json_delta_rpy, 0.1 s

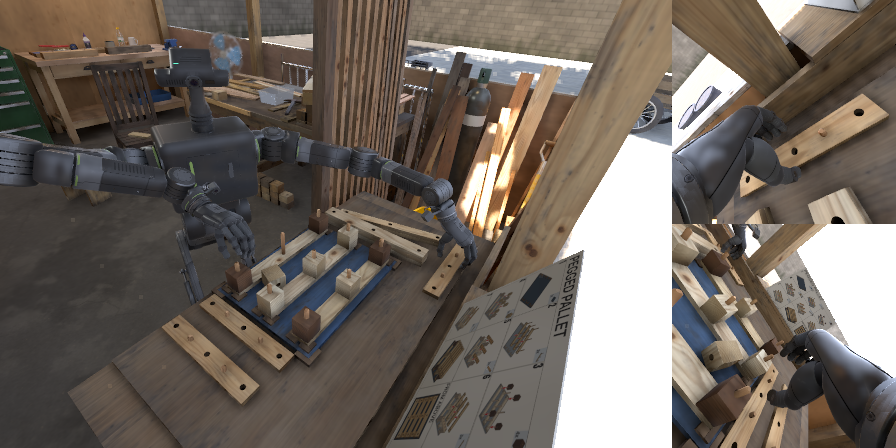R 426 -48 181, 47 2 -88, 67 64 37, 58, tips 15 10 124, 21 83 126, 4 84 125, -12 84 122, -27 86 109. L 642 558 64, 0 0 -100, -94 -34 0, 60, tips 15 -9 125, 21 -85 126, 4 -85 125, -12 -85 122, -28 -87 109. Base. Camera 1074 -198 726, -67 46 -58, 54 84 5

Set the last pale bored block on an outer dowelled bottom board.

{"right": {"position": {"x": -0.1, "y": 6.2, "z": -1.3}, "rotation": {"roll": -1.6, "pitch": -1.2, "yaw": 3.2}}, "left": {"position": {"x": 0.4, "y": -0.2, "z": 0.1}, "rotation": {"roll": -0.1, "pitch": 0.0, "yaw": 0.3}, "grip": 0.62}}
